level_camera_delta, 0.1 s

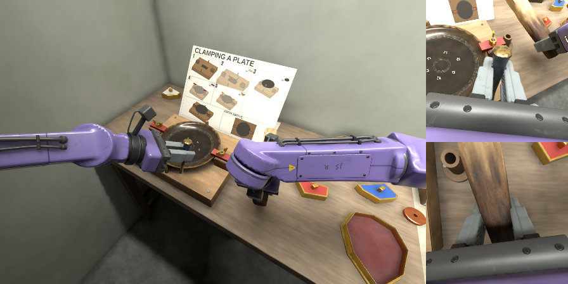R 133 461 275, 30 91 30, 91 -19 -37, 39. L -68 379 329, 75 54 39, 46 -1 -89, 17. Base. Head 3 46. Camera 552, 0 72 70, 100 0 0

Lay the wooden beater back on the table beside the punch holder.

R504531483491514518491 L500500500500500500484
